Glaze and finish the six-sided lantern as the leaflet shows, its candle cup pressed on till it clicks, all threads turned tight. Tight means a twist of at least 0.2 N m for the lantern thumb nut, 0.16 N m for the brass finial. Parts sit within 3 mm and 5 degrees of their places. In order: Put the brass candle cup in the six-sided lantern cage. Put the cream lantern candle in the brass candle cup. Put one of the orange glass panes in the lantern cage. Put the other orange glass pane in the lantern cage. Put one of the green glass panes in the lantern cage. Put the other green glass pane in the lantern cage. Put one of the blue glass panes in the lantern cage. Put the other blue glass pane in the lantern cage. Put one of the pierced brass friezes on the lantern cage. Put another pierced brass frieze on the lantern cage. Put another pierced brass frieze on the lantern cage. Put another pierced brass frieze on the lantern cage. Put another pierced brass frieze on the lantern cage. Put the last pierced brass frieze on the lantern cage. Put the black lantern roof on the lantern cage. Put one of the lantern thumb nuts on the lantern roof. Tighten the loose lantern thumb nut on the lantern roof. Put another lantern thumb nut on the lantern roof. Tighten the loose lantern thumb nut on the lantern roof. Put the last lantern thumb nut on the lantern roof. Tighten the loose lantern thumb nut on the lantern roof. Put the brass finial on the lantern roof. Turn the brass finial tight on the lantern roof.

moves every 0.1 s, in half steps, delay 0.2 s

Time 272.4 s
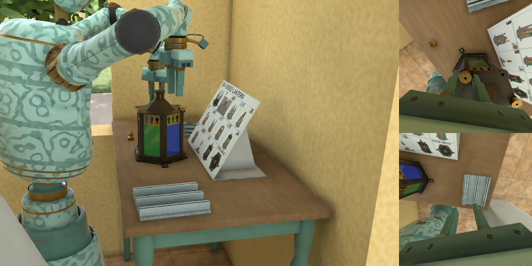C517 R486562549499600499557500418034e470513480 L462590653501600500587499450026e412510700

L500498500499614497500
L501498498498614499500
L501498498500612500500
L501498498501612498500
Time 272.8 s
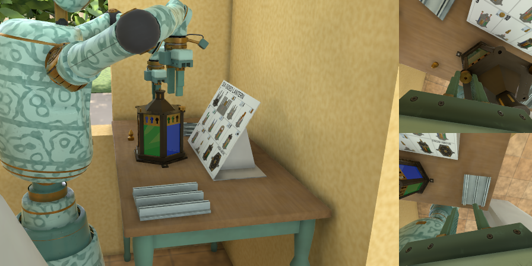C517 R486562549499600499557500418034e470513480 L462590654501600500532499405025e412517703

L502498496499612497500
L502498496499612497500
L499498497500612500500
L499498497501614498500
